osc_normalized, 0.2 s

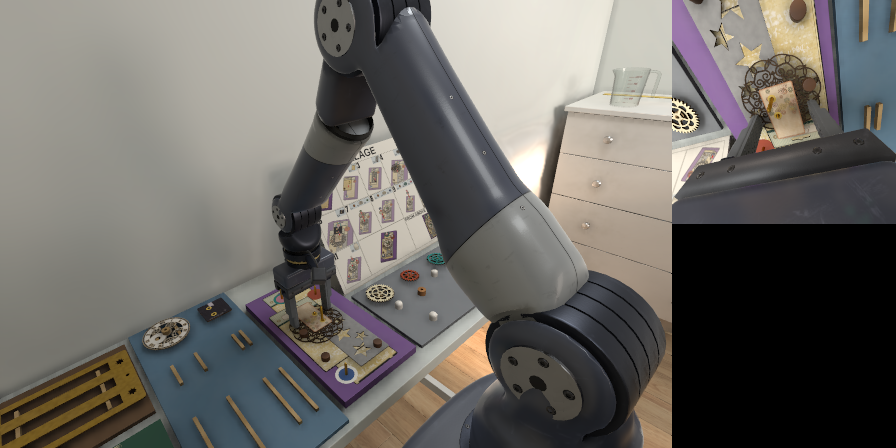R 500 1 39, 0 0 -100, -1 100 0, 68. Base. Camera -15 310 537, 71 -54 -46, -63 -77 -7

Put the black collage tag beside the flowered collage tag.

[0.043, 0.032, 0.091, 0.000, 0.000, 0.000, -0.23, 0.000, 0.000, 0.000]
